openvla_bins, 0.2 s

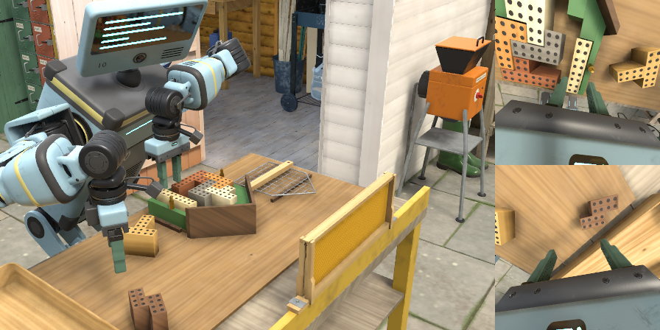R -253 169 1067, 1 91 42, 34 40 -85, 83. L -197 39 1410, 1 91 43, -62 34 -71, 36. Base. Camera 754, -1 -91 -42

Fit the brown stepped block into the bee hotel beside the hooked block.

147 152 123 128 128 128 193 135 96 120 128 133 130 107 128 128 128
